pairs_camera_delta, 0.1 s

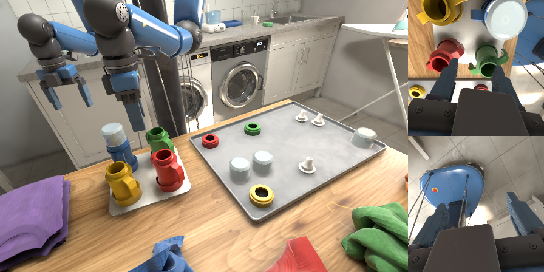R -438 -107 675, 7 81 59, -100 10 -1, 94. L -162 -42 496, 7 81 59, -27 -55 79, 56. Base. Camera 423, -7 -81 -58

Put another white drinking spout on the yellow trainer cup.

R: position x=+0 y=+0 z=+0 | L: position x=+51 y=+8 z=+2 rotation rx=-0.4 ry=-4.4 rz=-3.2 grip=-24 | base forward=+0 left=+0 turn_left=+0.0
